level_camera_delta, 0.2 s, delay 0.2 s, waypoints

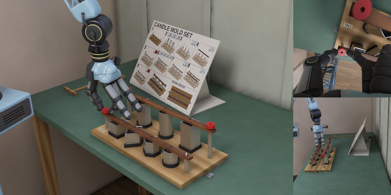R -170 617 1244, 0 100 1, 83 0 -55, 25, tips 0 -25 176, 30 121 161, 0 23 178, -30 119 162. Base. Camera 719, -2 43 90, 100 5 0

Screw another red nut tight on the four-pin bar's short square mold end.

R500500500500503500497t500500500i500505496m500498500r500506494 B500500499
